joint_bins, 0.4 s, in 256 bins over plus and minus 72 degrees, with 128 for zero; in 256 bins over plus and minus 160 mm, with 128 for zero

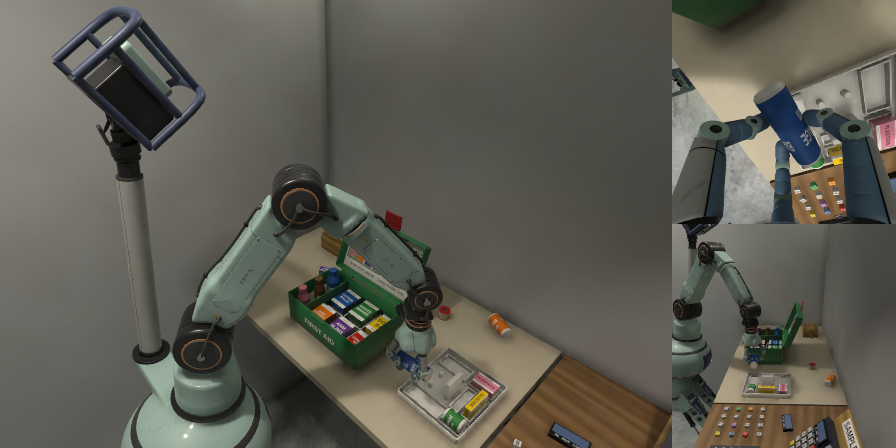R joints 35 23 110 8 43 13, 362 -260 102, -1 3 -100, 59 -81 -3, 38, tips 0 -25 145, 28 16 147, -21 10 145. Torso joints 277. Base. Camera -263 -696 962, 57 64 -51, 75 -67 -1

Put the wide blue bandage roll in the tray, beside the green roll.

134 143 120 130 122 130 41 128 128 128 128 128 128 128 128 128 128 128 128 128
